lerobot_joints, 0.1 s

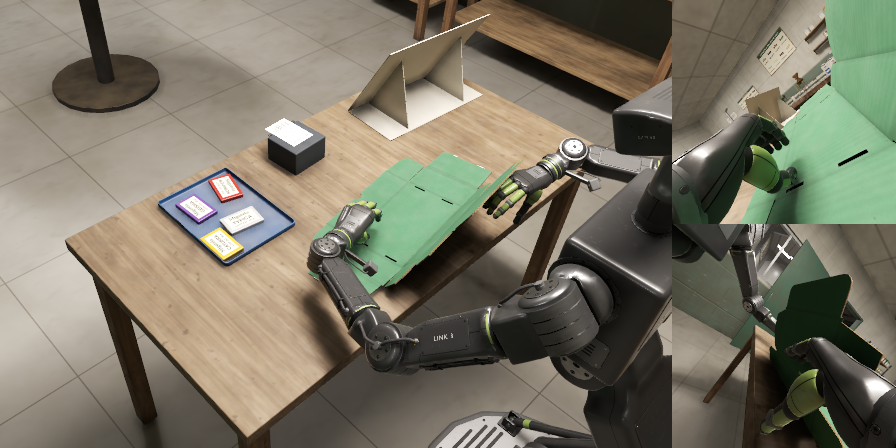R joints -4 63 -9 117 129 -54 -76, 340 -184 913, 11 58 -81, 15 79 59, 96, tips 15 -12 123, 21 106 124, 4 106 125, -13 108 121, -27 103 103. L joints 42 19 -38 59 116 -55 -87, 577 23 838, 19 -64 -74, -19 72 -67, 35, tips 14 -24 124, 21 -74 125, 4 -75 125, -12 -75 122, -27 -77 110. Torso joints 401. Base. Camera -136 913 1921, 49 -53 -69, -70 -71 5
{"right_j1.pos": -3.7, "right_j2.pos": 63.2, "right_j3.pos": -8.7, "right_j4.pos": 116.6, "right_j5.pos": 128.6, "right_j6.pos": -54.3, "right_j7.pos": -75.7, "right_grip.pos": 100, "right_thumb_x.pos": 15.0, "right_thumb_y.pos": -12.0, "right_thumb_z.pos": 123.1, "right_index_x.pos": 21.1, "right_index_y.pos": 105.7, "right_index_z.pos": 124.2, "right_middle_x.pos": 4.0, "right_middle_y.pos": 106.3, "right_middle_z.pos": 125.3, "right_ring_x.pos": -12.8, "right_ring_y.pos": 107.7, "right_ring_z.pos": 121.0, "right_little_x.pos": -26.9, "right_little_y.pos": 102.8, "right_little_z.pos": 103.1, "left_j1.pos": 41.9, "left_j2.pos": 19.3, "left_j3.pos": -38.4, "left_j4.pos": 58.7, "left_j5.pos": 116.1, "left_j6.pos": -55.2, "left_j7.pos": -86.9, "left_grip.pos": 37, "left_thumb_x.pos": 13.7, "left_thumb_y.pos": -24.1, "left_thumb_z.pos": 124.0, "left_index_x.pos": 21.0, "left_index_y.pos": -74.0, "left_index_z.pos": 125.2, "left_middle_x.pos": 4.1, "left_middle_y.pos": -74.7, "left_middle_z.pos": 125.2, "left_ring_x.pos": -12.4, "left_ring_y.pos": -74.8, "left_ring_z.pos": 121.7, "left_little_x.pos": -27.5, "left_little_y.pos": -77.1, "left_little_z.pos": 109.6, "t1.pos": 401.2, "forward.pos": 0.0, "left.pos": 0.0, "turn_left.pos": 0.0}

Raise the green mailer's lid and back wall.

{"right_j1.pos": 12.2, "right_j2.pos": 62.2, "right_j3.pos": -17.2, "right_j4.pos": 112.6, "right_j5.pos": 122.8, "right_j6.pos": -57.7, "right_j7.pos": -66.7, "right_grip.pos": 100, "right_thumb_x.pos": 14.9, "right_thumb_y.pos": -12.0, "right_thumb_z.pos": 123.1, "right_index_x.pos": 21.1, "right_index_y.pos": 105.6, "right_index_z.pos": 124.2, "right_middle_x.pos": 3.9, "right_middle_y.pos": 106.3, "right_middle_z.pos": 125.3, "right_ring_x.pos": -12.7, "right_ring_y.pos": 106.5, "right_ring_z.pos": 121.1, "right_little_x.pos": -28.9, "right_little_y.pos": 105.3, "right_little_z.pos": 101.5, "left_j1.pos": 41.5, "left_j2.pos": 19.1, "left_j3.pos": -38.4, "left_j4.pos": 58.0, "left_j5.pos": 116.1, "left_j6.pos": -55.4, "left_j7.pos": -87.5, "left_grip.pos": 56, "left_thumb_x.pos": 17.8, "left_thumb_y.pos": -5.6, "left_thumb_z.pos": 124.9, "left_index_x.pos": 21.0, "left_index_y.pos": -74.0, "left_index_z.pos": 124.9, "left_middle_x.pos": 4.1, "left_middle_y.pos": -74.3, "left_middle_z.pos": 125.4, "left_ring_x.pos": -12.5, "left_ring_y.pos": -75.2, "left_ring_z.pos": 121.7, "left_little_x.pos": -27.4, "left_little_y.pos": -77.0, "left_little_z.pos": 109.6, "t1.pos": 400.9, "forward.pos": 0.1, "left.pos": 0.0, "turn_left.pos": 0.0}
